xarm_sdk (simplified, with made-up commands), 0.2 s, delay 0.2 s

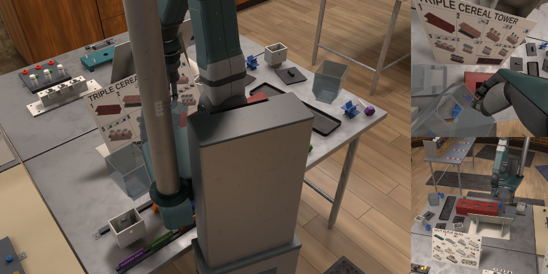R 334 77 1095, -63 21 -75, 69 -30 -66, 0, tips 16 38 123, 21 53 125, 4 52 124. Base. Camera -627 260 1811, 72 -22 -66, -32 -95 -4
arm.set_servo_cartesian([333.9, 77.2, 1094.6, -138.5, 2.6, 68.7])
arm.set_gripper_position(0)
arm.move_thumb(15.7, 37.7, 123.2)
arm.move_index(20.9, 52.7, 125.2)
arm.move_middle(3.5, 51.6, 124.0)
base.move(0.0, 0.0, 0.0)

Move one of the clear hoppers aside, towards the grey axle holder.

arm.set_servo_cartesian([335.6, 127.2, 1096.9, -140.2, 0.9, 86.3])
arm.move_thumb(16.7, 52.7, 118.2)
arm.move_index(19.9, 37.7, 118.2)
arm.move_middle(4.0, 47.7, 122.0)
base.move(0.1, 0.0, 0.0)
